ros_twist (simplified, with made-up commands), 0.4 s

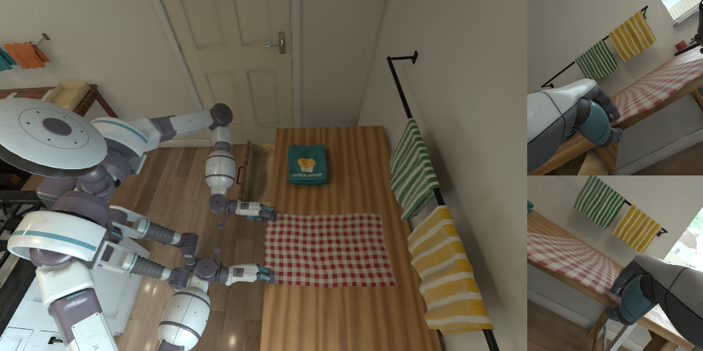R 611 -143 786, 53 2 -85, 85 0 53, 30, tips 21 33 153, 30 82 155, 6 84 155. L 608 125 784, 62 1 -78, -78 -1 -62, 22, tips 21 -37 153, 30 -80 155, 6 -81 155. Base. Camera 759 -404 1886, -15 57 -81, 99 9 -12

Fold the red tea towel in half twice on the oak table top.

right_twist: {linear: {x: -0.011, y: -0.001, z: 0.001}, angular: {x: 0.01, y: -0.20, z: 0.00}}
right_gripper: {position: 0.019}
right_thumb: {thumb_x: 0.000, thumb_y: 0.006, thumb_z: -0.001}
right_index: {index_x: 0.000, index_y: -0.001, index_z: 0.000}
right_middle: {middle_x: 0.000, middle_y: -0.003, middle_z: -0.001}
left_twist: {linear: {x: -0.008, y: 0.000, z: 0.000}, angular: {x: 0.01, y: -0.15, z: 0.00}}
left_gripper: {position: 0.012}
left_thumb: {thumb_x: 0.000, thumb_y: -0.004, thumb_z: 0.000}
left_index: {index_x: 0.000, index_y: 0.003, index_z: 0.000}
left_middle: {middle_x: -0.001, middle_y: 0.001, middle_z: -0.003}
cmd_vel: {linear: {x: 0.000, y: 0.000}, angular: {z: 0.000}}
